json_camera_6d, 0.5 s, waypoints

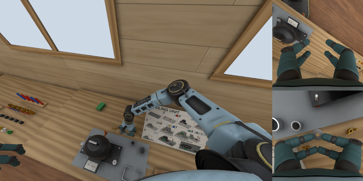R -64 314 677, -12 82 56, -87 -36 35, 15, tips 19 -15 109, 19 16 109, -19 6 108, -19 -7 108. L -468 258 334, 2 70 71, -96 22 -19, 40, tips 18 28 131, 19 -28 131, -19 -28 131, -19 28 131. Base. Camera 771, 0 -70 -72
{"right": {"position": [-0.064, 0.314, 0.677], "rotation": [-0.486, 0.445, -0.752, -0.866, -0.361, 0.347], "gripper": 0.015, "thumb": [0.019, -0.015, 0.109], "index": [0.019, 0.016, 0.109], "middle": [-0.019, 0.006, 0.108], "ring": [-0.019, -0.007, 0.108]}, "left": {"position": [-0.468, 0.258, 0.334], "rotation": [0.286, 0.676, -0.679, -0.958, 0.217, -0.188], "gripper": 0.040, "thumb": [0.018, 0.028, 0.131], "index": [0.019, -0.028, 0.131], "middle": [-0.019, -0.028, 0.131], "ring": [-0.019, 0.028, 0.131]}, "base": [0.000, 0.000, 0.000]}

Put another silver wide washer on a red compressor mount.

{"right": {"position": [-0.097, 0.367, 0.640], "rotation": [-0.550, 0.328, -0.768, -0.814, -0.416, 0.405], "gripper": 0.000, "thumb": [0.019, -0.011, 0.107], "index": [0.019, 0.011, 0.106], "middle": [-0.019, 0.004, 0.106], "ring": [-0.019, -0.004, 0.106]}, "left": {"position": [-0.468, 0.258, 0.334], "rotation": [0.286, 0.676, -0.679, -0.958, 0.216, -0.189], "gripper": 0.040, "thumb": [0.018, 0.028, 0.131], "index": [0.019, -0.028, 0.131], "middle": [-0.019, -0.028, 0.131], "ring": [-0.019, 0.028, 0.131]}, "base": [0.000, 0.000, 0.000]}
